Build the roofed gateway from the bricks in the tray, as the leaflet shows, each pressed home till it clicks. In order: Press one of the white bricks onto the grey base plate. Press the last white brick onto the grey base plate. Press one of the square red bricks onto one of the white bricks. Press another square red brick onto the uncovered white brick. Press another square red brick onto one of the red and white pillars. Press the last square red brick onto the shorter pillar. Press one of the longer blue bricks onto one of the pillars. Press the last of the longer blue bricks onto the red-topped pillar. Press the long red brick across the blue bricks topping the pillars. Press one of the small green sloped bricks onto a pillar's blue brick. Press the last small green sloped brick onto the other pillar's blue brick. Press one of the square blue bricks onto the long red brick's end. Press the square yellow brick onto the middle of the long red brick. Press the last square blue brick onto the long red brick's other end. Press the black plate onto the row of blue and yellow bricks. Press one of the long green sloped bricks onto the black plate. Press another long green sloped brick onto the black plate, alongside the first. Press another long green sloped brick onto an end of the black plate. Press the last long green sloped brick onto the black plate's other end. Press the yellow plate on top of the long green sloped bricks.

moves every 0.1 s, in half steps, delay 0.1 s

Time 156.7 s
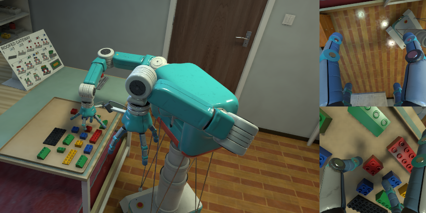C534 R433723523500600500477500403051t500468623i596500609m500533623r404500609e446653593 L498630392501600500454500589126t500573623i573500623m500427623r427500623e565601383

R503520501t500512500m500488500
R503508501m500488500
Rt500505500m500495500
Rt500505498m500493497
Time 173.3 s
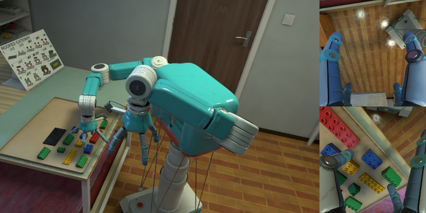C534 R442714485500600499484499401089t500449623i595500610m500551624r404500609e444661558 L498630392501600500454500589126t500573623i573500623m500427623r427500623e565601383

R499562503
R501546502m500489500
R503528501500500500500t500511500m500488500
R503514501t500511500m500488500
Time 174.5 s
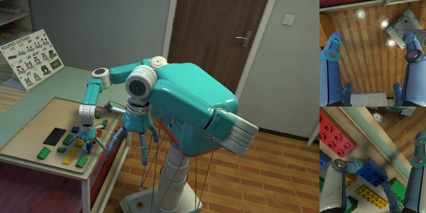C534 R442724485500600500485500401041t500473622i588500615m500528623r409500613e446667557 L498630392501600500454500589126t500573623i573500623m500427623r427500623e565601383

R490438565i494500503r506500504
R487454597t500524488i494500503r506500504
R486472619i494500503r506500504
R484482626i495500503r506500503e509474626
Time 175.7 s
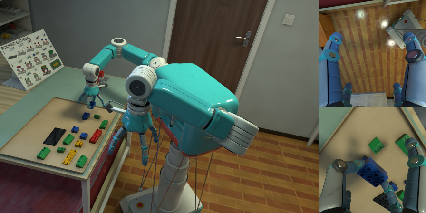C534 R432707556500600499484499401041t500473622i576500622m500528623r424500622e460645619 L498630392501600500454500589126t500573623i573500623m500427623r427500623e565601383

R482484627
R482482627
R483484629
R483486630
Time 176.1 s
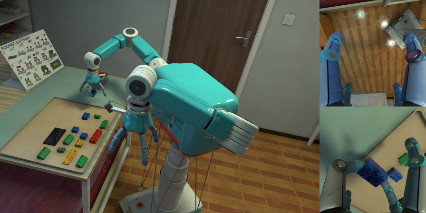C534 R428704583500600499483499401041t500473622i576500622m500528623r424500622e475632632 L498630392501600500454500589126t500573623i573500623m500427623r427500623e565601383

R483488629
R483488629
R483492629500502500500
R483494629
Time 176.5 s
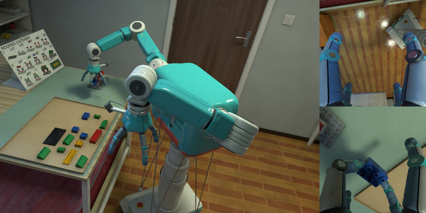C534 R424702611500600499483499402041t500473622i576500622m500528623r424500622e486622635 L498630392501600500454500589126t500573623i573500623m500427623r427500623e565601383

R484498626
R484504615
R487512599
R490516575
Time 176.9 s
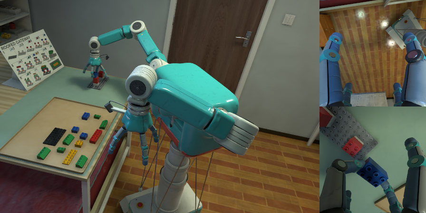C534 R420703636500600499482499402041t500473622i576500622m500528623r424500622e487621636 L498630392501600500454500589126t500573623i573500623m500427623r427500623e565601383

R495518553501500502500
R499524528
R501526510
R500518500
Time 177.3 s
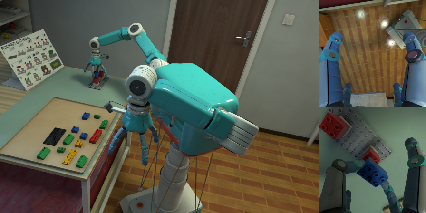C534 R419708646500600499482499402041t500473622i576500622m500528623r424500622e485625636 L498630392501600500454500589126t500573623i573500623m500427623r427500623e565601383

R500508500
R500502500
hold
hold
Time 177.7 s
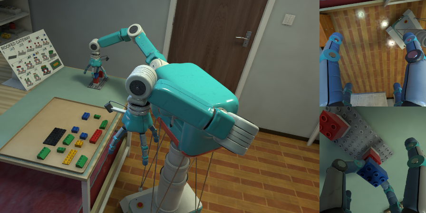C534 R418711646499600499482499402041t500473622i576500622m500528623r424500622e484627636 L498630392501600500454500589126t500573623i573500623m500427623r427500623e565601383

hold
R504500501502500499500
R506502500
R504502501502500499500
R503502501
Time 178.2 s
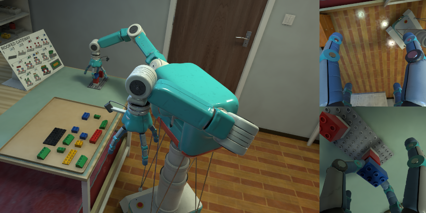C534 R419711646500600500482500402041t500473622i576500622m500528623r424500622e484627636 L498630392501600500454500589126t500573623i573500623m500427623r427500623e565601383

R502504499
R502504499
R500508500
R501514502
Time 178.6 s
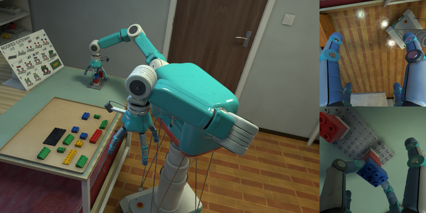C534 R419712646500600500482500402041t500473622i576500622m500528623r424500622e484627636 L498630392501600500454500589126t500573623i573500623m500427623r427500623e565601383

R503518501
R503522501
hold
hold
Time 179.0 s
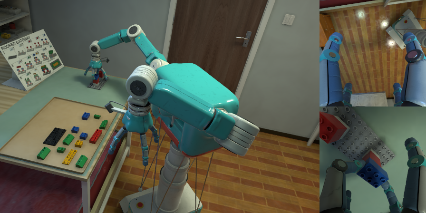C534 R419714646499600500482500402041t500474622i576500622m500528622r424500622e483628636 L499630392501600500454500589126t500573623i573500623m500427623r427500623e565601383

hold
R502512499t500512495m500481493
R502506499t500499500m500499500
R500502500t500499500m500501500
R501496502t500498500m500502500
R500476500t500497500m500503500
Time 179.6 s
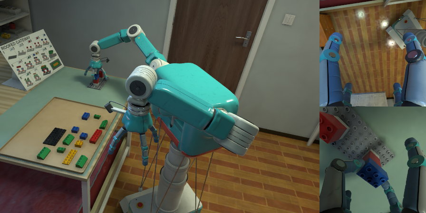C534 R419714646500600500482500402045t500472622i576500622m500530623r424500622e483628636 L498630392501600500454500589126t500573623i573500623m500427623r427500623e565601383

R501454496t500492500i506500497m500508500r494500497
R503442472t500483501i511500494m500516500r488500493
R504444444t500481501i512500493m500519500
R504464408i511500493r489500493
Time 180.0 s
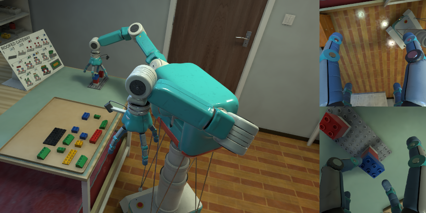C534 R419706643500600500482500402061t500463623i580500620m500537623r420500620e486624636 L498630392501600500454500589126t500573623i573500623m500427623r427500623e565601383

R505484380t500493500i509500493r490500493
R505496367t500497500i507500495r492500493
R507500365500498500500i505500496r495500495
R507504365i504500497r497500497
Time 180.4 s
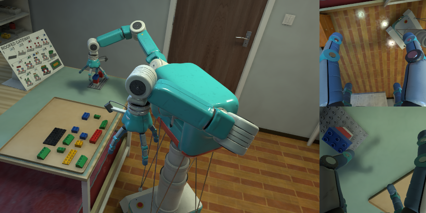C534 R420702620500600501482501402088t500449623i592500612m500551623r407500611e486622635 L498630392501600500454500589126t500573623i573500623m500427623r427500623e565601383

R507508365
R505512367497500499500r499500500e447548480
R505514365497498499500r499500500
R505516367
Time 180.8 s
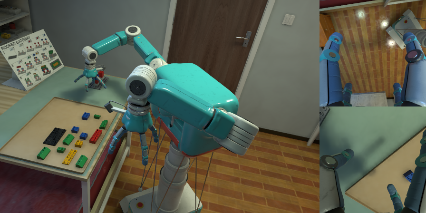C534 R422704591500600500483500401089t500449623i596500609m500551623r404500608e477630633 L498630392501600500454500589126t500573623i573500623m500427623r427500623e565601383

R509522370
R506524382
R504526401498498501500
R505524427
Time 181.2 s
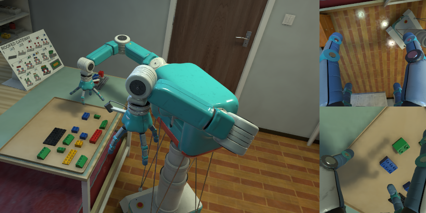C534 R423708563500600500484500401089t500449623i596500609m500551623r404500609e463643622 L498630392501600500454500589126t500573623i573500623m500427623r427500623e565601383

R504520450
R502510476
R502502493
hold
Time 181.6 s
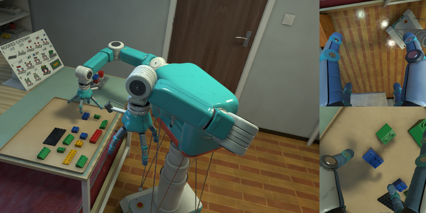C534 R423713551500600500485500401089t500449623i596500609m500551623r404500609e457650615 L498630392501600500454500589126t500573623i573500623m500427623r427500623e565601383

R503498501
R503504501t500504500m500495500
R503530501t500512500m500487500
R504558501503500501500t500511500
